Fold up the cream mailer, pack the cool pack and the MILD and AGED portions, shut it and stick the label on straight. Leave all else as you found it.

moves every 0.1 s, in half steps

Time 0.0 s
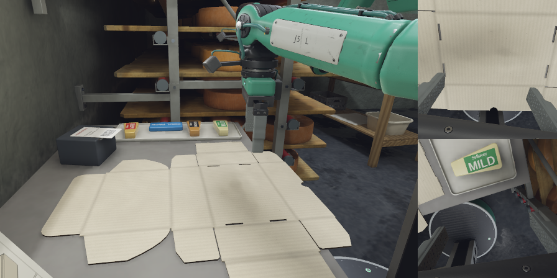C521 R533541491499600500503500600110e611521528 L524551384500600500502500600110e573506305

R502498499 L502498499
B503501505
B509502519
B517504538
B524506553
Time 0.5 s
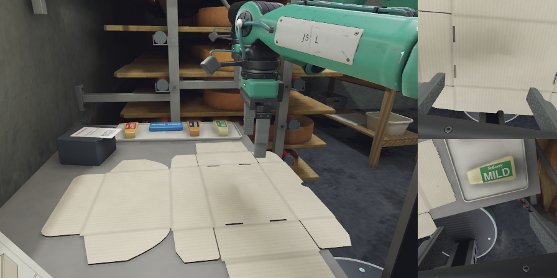C521 R524541482499600500495500600110e602521525 L522551374499600499495501600110e575506301

B529507562
B529507562
B526507557
B520506546
B512503528
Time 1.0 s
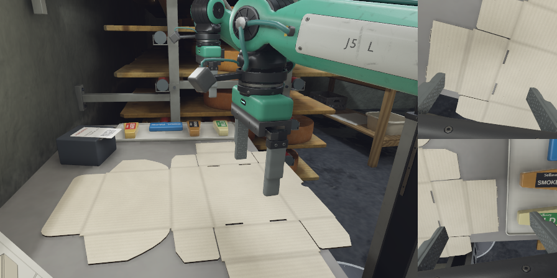C521 R499541451500600500476500597110e566521509 L519551346500600500475500597110e587506284

hold
hold
R502500506
hold
hold
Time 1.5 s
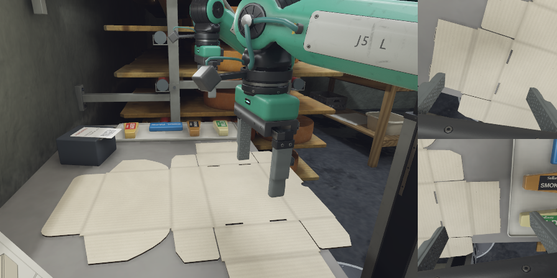C521 R499541451499600500475500597110e564521508 L520551346500600500475500597110e588506283

hold
hold
L504498502
hold
hold
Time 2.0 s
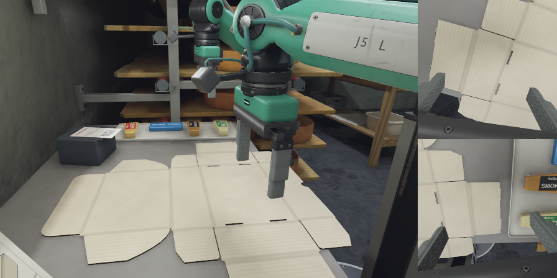C521 R499541451499600500475500597110e563521508 L519551345500600500475500597110e588506283

hold
R502490499e497492497 L502492499e498492501
R503476500e497476497 L503476500e498476501
R503458500e496462498 L503458500e497462500
R503448500e493456498 L503448500e496456501
R503446500e493456498 L503446500e496456501
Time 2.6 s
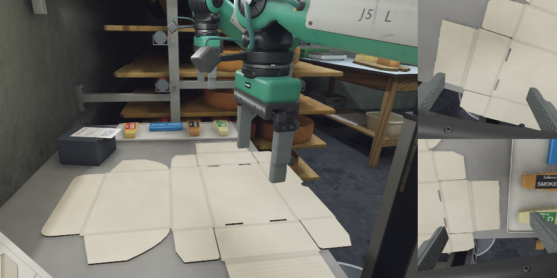C521 R499533451499600500475500597110e563515508 L519544345500600500475500597110e588499283

R502452499e495458497 L500452500e496456501
R502464499e500460497 L500464500e498460501
Re503472500 L503482500e501472502
R503496500 Le501490502
hold
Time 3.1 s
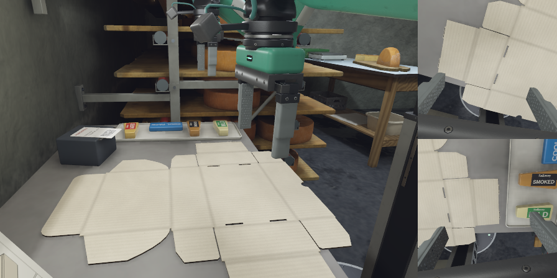C521 R499526451499600500475500597110e563506508 L519536345500600500475500597110e588491283

hold
hold
hold
Le512524524
L501498502e527552551
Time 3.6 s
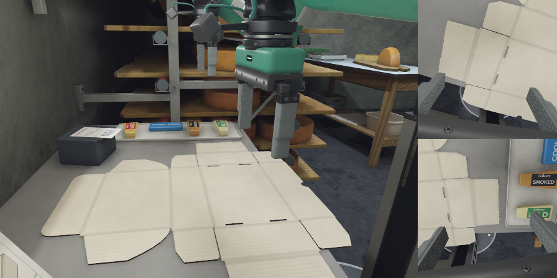C521 R499526451500600500475500597110e563506508 L519536345500600500475500597110e589493285

Le534564566
Le533562574
Le531558578
Le527552582
Le523548587
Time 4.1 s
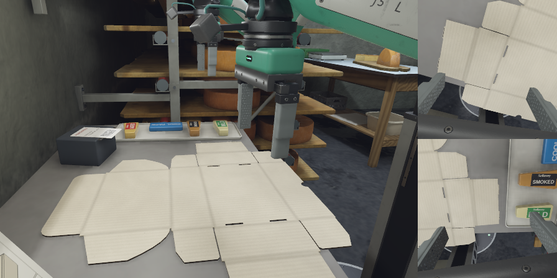C521 R499526451500600500475500597110e563506508 L519536345500600500474500597110e598509304

Le521542591
Le517534590
Le510520562
R503498500
hold
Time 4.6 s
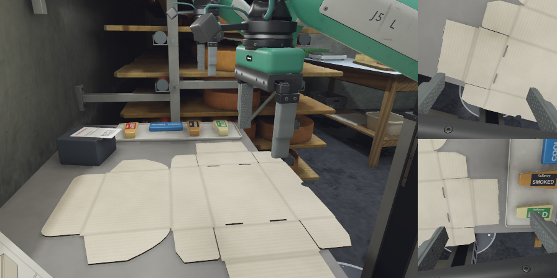C521 R499526451500600500475500597110e563506508 L519536346500600500474500597110e603516321

hold
R512504495497510497500e501498504 L515506506493512504500
R525514495495522491494e504496515 L531514518482524507496
R539524494491536486500e513492525 L551522533471538512500
R549532490487548482486e519488536 L563528544462550514487
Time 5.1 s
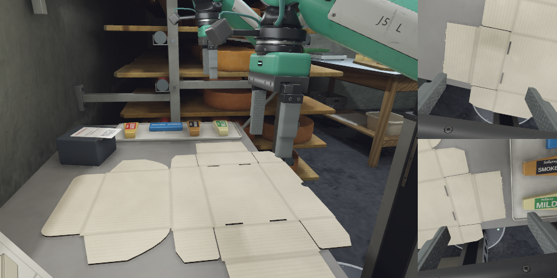C521 R503529450505600496490505599104e565505511 L525539349494599488490511599106e607516318

R555536488485554479500e525484542 L569534549457558515500
R555538488486556477486e527480545 L568534550456560516490
R554538486486558477500e530480543 L569532552456560516500
R552536485486558477486e547496526 L569532555455560514490
R552536485485556479500 L569532555455560514500
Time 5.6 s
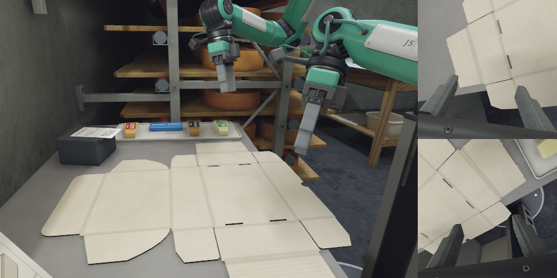C521 R516540446517596477542514590062e574502521 L542548363466585460535551578076e614515309

R553536482485556479486 L569532557456560516490
R553536482485556479500 L569532557457560515500e513504503
R551536483488556479486 L569532557457560515490e538510518
R550536485488556479500 L563538557459556513500e538510520
R548536486486556480486 L552546550463548512490
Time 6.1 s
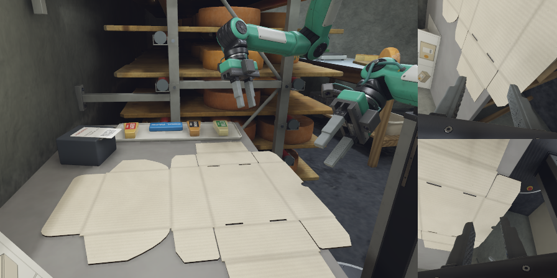C521 R529550442518587455583512555034e598507517 L560557378432560458555579526056e621516311

R547536484485556479500 L527572529476532509500
R543534485488552479488 L506592510488516505500
R534528487490542485500 L496584498496506501500
R525518492494530490494 L496560495
R515508496 L499532496
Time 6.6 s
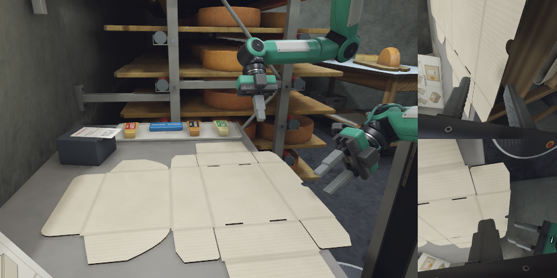C521 R539558439508579440599501515000e620508508 L562577381423552463553584507046e621517316

R507502499499504498500
hold
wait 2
R502498499
hold
R503496497 Le493500498
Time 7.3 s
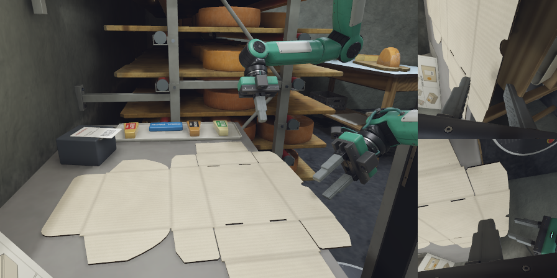C521 R540558439508579439599500513000e621508508 L562578381423552463554584507046e621517316

L503498500
hold
hold
hold
Re507506481
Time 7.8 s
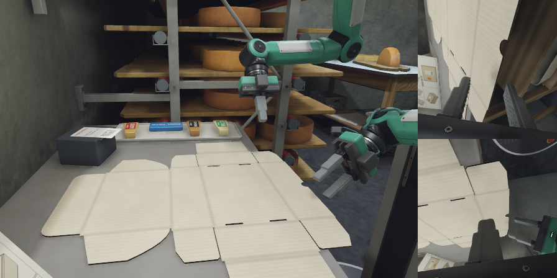C521 R540558439508579439599500513000e621508508 L563578381423552463554584507046e620517316

R502498499e520516452
Re525522433
R502498496e524522425
Re520518424
Re516516422
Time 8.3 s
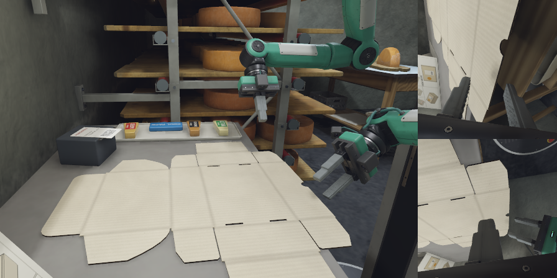C521 R540558439508579439599500513000e626513491 L563578381423552463554584507046e620517316

Re511512441
hold
hold
hold
L485512492
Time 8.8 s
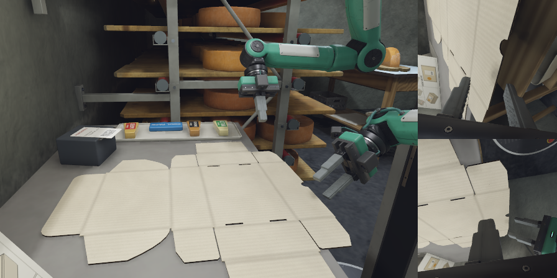C521 R540558439508579439599500513000e627514484 L562578381423552463554584507046e620518316

L467526483500500500497
L459528479
L463520481500500500497
L477502488
L490482498
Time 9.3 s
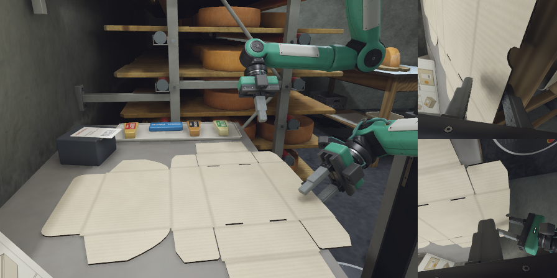C521 R540558439508579439599500513000e627514484 L553582377423552463554584507040e617517315

L497464500
L497458500500500500460e492492484
L497472500
hold
L503500500
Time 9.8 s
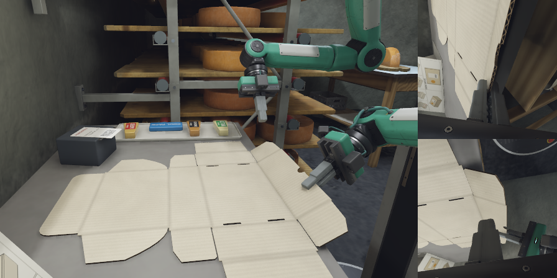C521 R540558439508579439599500513000e627514484 L552576377423551462553584507003e615516313

L503498500501500494500
R504498502 L496492498504500471500
L487484497509500445500
R501500502 L481480495512500433500e466490481
L478482495511500431500e454490492
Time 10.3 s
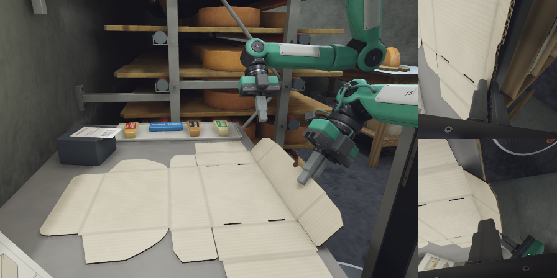C521 R540558439508579439599500513000e627514484 L549572377447578466580559511003e612514310

R501500502 L475488495511498431500e447492505
R504504502 L475492495511498431500
R507528499 L474500493511500429500
R507550496 L475506495511500431500
R492554491 L486512496507498458500
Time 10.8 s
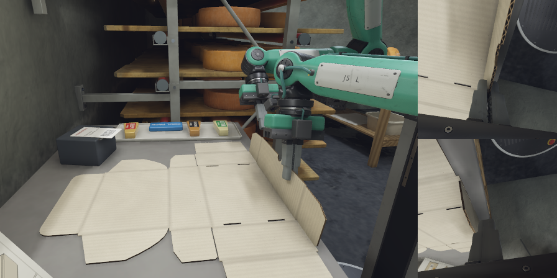C521 R541565439508579439599500513000e628514484 L542569376500596473599504513003e597512314

R473546486 L499514498503498482500
R452526486
R438508484 L507514499500500497500
R433498473
R441496458
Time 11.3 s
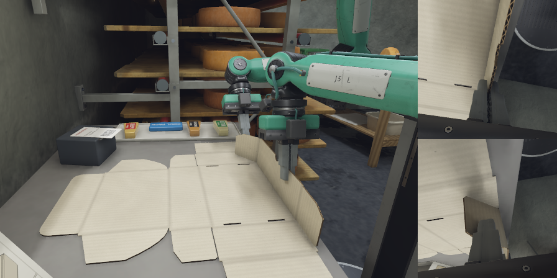C521 R526570433508579439599500514000e615518480 L542569376502596474599502513002e595512315

R457496442
R474496431
R495498429
R514498429
R531498438
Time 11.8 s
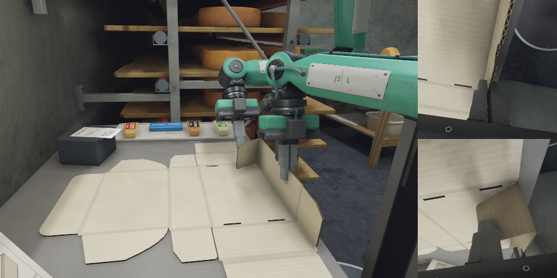C521 R523570416508579439599500513000e608520471 L542569376502596474599502513002e595512315

R545498447
R553498461
R550498476
R512496490
R467496501
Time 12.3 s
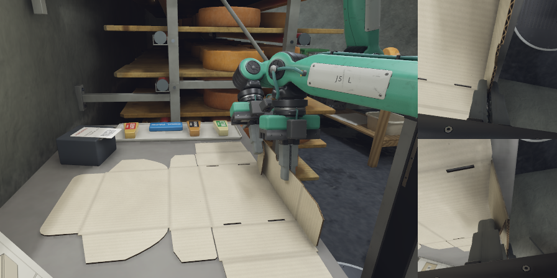C521 R532570408508579439599500513000e617519466 L542569376502596474599502513003e595512315

R422496513503500500500
R396496525
R389494545506500501500
R396496563507500502500
R401496575507500502500 L507506496506498498500
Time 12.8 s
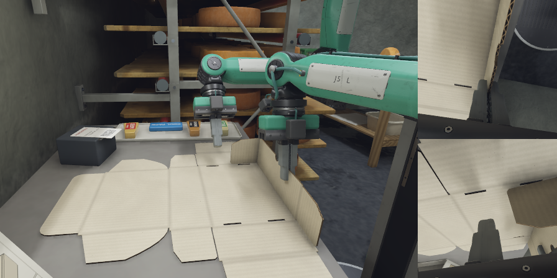C521 R505569419507582443599500513000e594522468 L542569376502597474599501513002e595512315

R402496579507500502500 L509498495510498499500
R403496583507500502500 L506488492513498500500
R408502577507500502500 L504484492513498500500
R425522560507500502500 L503488495508500501500
R447544539508500501500
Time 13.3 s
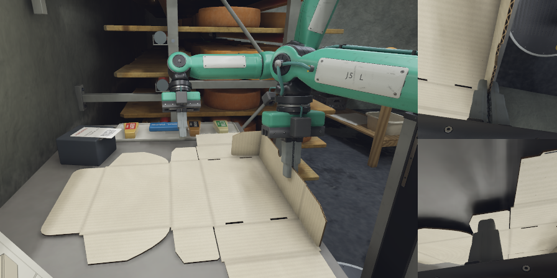C521 R482572438507585448599500513000e571518476 L542567374501598482599501513002e598512311

R471554519507500502500
R490550503507500502500
R502530496
hold
hold
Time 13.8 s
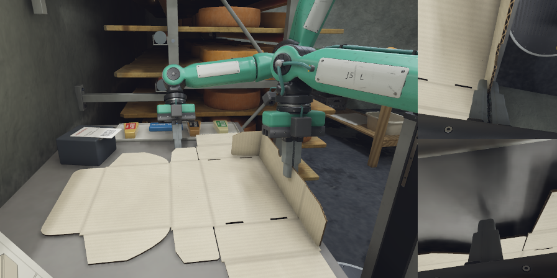C521 R479581439507587451599500514000e566517476 L542567374501598481599501513002e598512311

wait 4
L503502500
hold
hold
hold
R507500474
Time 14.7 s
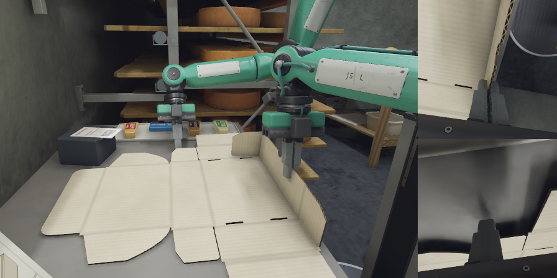C521 R479581439507587451599500514000e567517476 L542567374501598481599501513002e598512311

R512498449
R512484449492500499500
R509468461485500497500 L501500502
R509456464483500498500 L499508506499502498500
R511448454483500498500 L499518508493502498500
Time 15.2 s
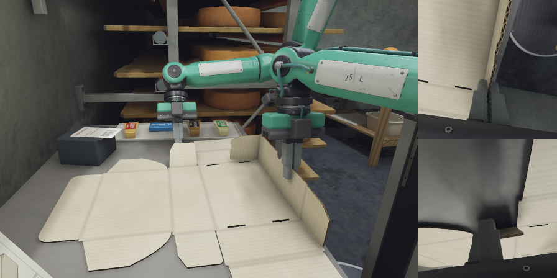C521 R481576429507583444599500513000e568518471 L542568374502598480599501515002e598512311

R514456442485500497500 L499522508490502498500
R513468432485500497500 L501522504490502498500
R520490424486500499500 L503522503493502498500
R527510426486500499518
R534526435483500496500
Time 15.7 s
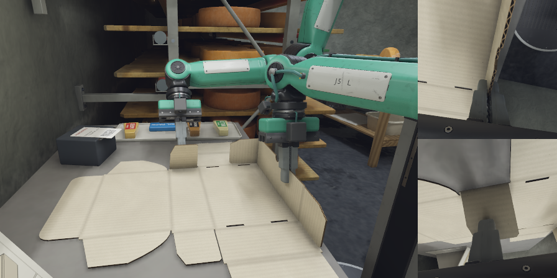C521 R485570411508574434599501513001e571519462 L542571375503596474599501515003e596512315

R534536451482500497539
R533544467483500498500
R529540481482500497524
R511508504472500495500
R493472519461502491527
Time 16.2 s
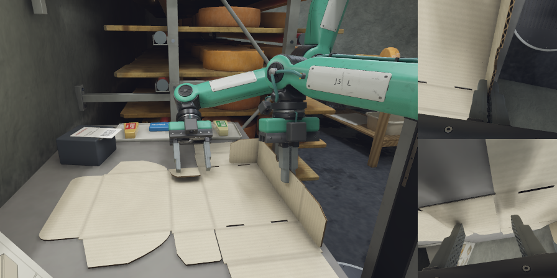C521 R492579403511560421599500513062e574519458 L542571375503596474599501515002e596512315

R480450522457510476500
R480444517461514462527
R507454512477514467500
R539466509494508477500
R558468507501504489500
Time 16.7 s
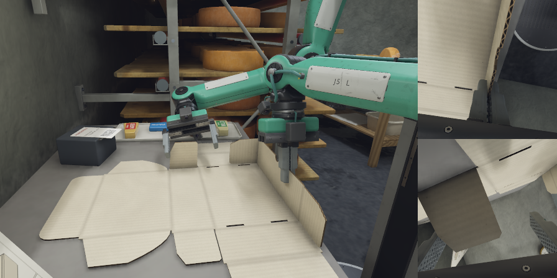C521 R492567407512534407598480505110e574519458 L542571375503597474599500514003e596512315

R560466507 L504512502
R566472507
R569480511
R571492511
R569504511
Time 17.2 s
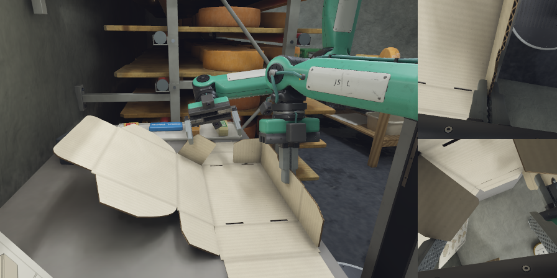C521 R507559409511535407598480504110e591521458 L542571376503597474599500512003e595512315

R555520509498496504500
R540536511497492513486
R530544508493490519500
R526548507488490517481
R517544502486492509500 L499506498
